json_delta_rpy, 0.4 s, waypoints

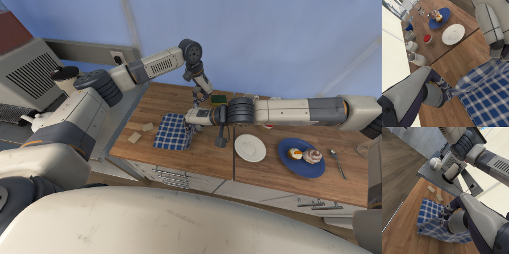R 397 67 152, 6 25 -97, 22 94 26, 1, tips 13 35 125, 24 50 126, 6 52 126, -10 43 56, -22 42 51. L 573 58 150, -1 30 -95, -1 95 30, 0, tips 16 -34 125, 24 -49 125, 6 -48 124, -10 -43 56, -22 -42 51. Base. Camera 121 13 589, 56 10 -83, 17 -98 0

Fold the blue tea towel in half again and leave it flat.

{"right": {"position": {"x": -3.4, "y": -54.0, "z": -53.1}, "rotation": {"roll": 0.9, "pitch": -0.1, "yaw": -0.1}, "grip": 0.00, "thumb": {"thumb_x": 6.1, "thumb_y": 35.1, "thumb_z": -16.5}, "index": {"index_x": -5.2, "index_y": -16.0, "index_z": -7.7}, "middle": {"middle_x": -1.1, "middle_y": -16.5, "middle_z": -9.6}, "ring": {"ring_x": -0.1, "ring_y": 0.2, "ring_z": -0.2}, "little": {"little_x": 0.5, "little_y": -0.4, "little_z": 0.0}}, "left": {"position": {"x": -2.8, "y": -53.3, "z": -53.0}, "rotation": {"roll": 5.6, "pitch": -0.4, "yaw": -0.3}, "thumb": {"thumb_x": 3.0, "thumb_y": -35.1, "thumb_z": -16.1}, "index": {"index_x": -4.8, "index_y": 16.7, "index_z": -7.8}, "middle": {"middle_x": -1.5, "middle_y": 11.8, "middle_z": -7.3}, "ring": {"ring_x": -0.4, "ring_y": 0.3, "ring_z": 0.3}, "little": {"little_x": 0.6, "little_y": 0.8, "little_z": 0.6}}}
